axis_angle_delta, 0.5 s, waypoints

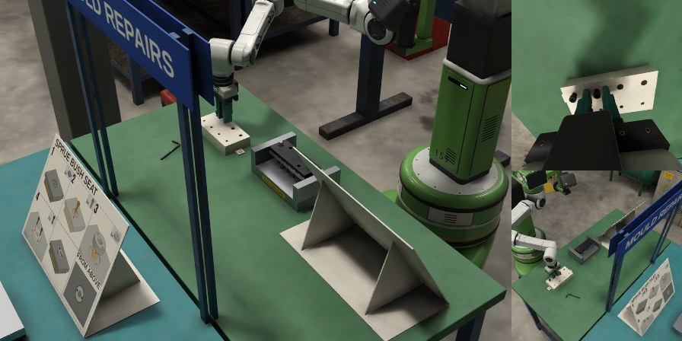R 768 -219 917, 0 0 -100, -4 100 0, 22. Base. Camera 1595 1395 2103, -40 -68 -61, -86 52 -3

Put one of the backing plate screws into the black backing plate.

position: 0.0 0.0 0.0; gripper: 0.0
base: 0.0 0.0 0.0
